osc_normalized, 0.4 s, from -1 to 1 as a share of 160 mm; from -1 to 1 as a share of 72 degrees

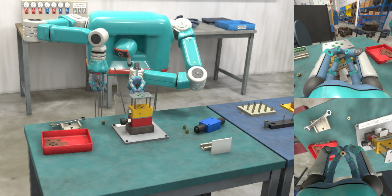R 447 -188 195, -1 -1 -100, 76 66 -1, 7, tips 0 -10 123, 11 0 123, 0 11 123, -12 0 123. L 438 -19 171, 99 -15 -6, -7 -73 68, 2, tips 0 8 121, 9 0 123, 0 -7 122, -6 0 122. Base. Camera 1977 -307 707, -92 20 -34, 19 98 5

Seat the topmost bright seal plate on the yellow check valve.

[0.000, 0.000, 0.000, 0.000, 0.000, 0.000, 1.00, 0.000, 0.000, 0.000, 0.000, 0.000, 0.000, 0.000, 0.000, 0.000, 0.000, 0.000, 0.000, 0.001, -0.002, -0.025, 0.000, 0.000, 0.000, 1.00, 0.000, 0.000, 0.000, 0.000, 0.000, 0.000, 0.000, 0.000, 0.000, 0.000, 0.000, 0.000, 0.000, 0.000, 0.000]
